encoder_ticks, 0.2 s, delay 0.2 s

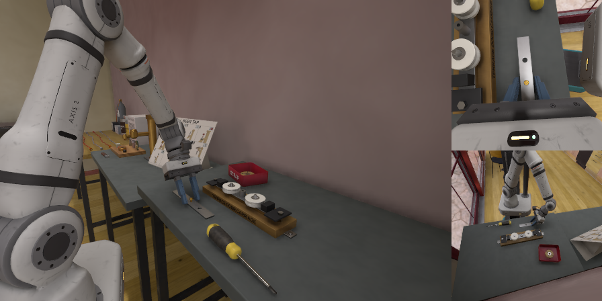R joints -49 19 122 -28 62 -36, 370 212 865, 11 -49 -86, -97 -22 0, 32. Torso joints 382. Camera 220 -402 1170, 39 89 -24, 92 -40 0
1495,2262,3431,1731,2750,1635,32,382

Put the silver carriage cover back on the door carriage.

1495,2261,3434,1729,2747,1639,22,382
